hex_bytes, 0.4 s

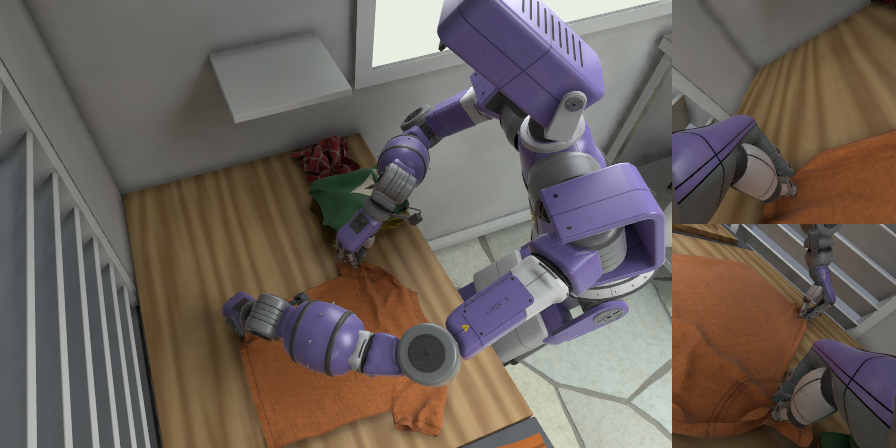R 43 991 680, -2 100 1, -84 -1 -54, 0, tips 15 39 125, 22 52 126, 4 51 127, -13 47 121. L -189 1002 519, -2 100 1, 72 2 -70, 0, tips 16 -39 125, 21 -52 126, 5 -52 126, -13 -47 122. Base. Camera 1823, 0 78 62, 100 0 0

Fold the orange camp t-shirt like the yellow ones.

97C85158B80F73B88EFFF8008008008008008008008008008008008007D28606FC9097FE816FFF800800800800800800800800800800800800800800800
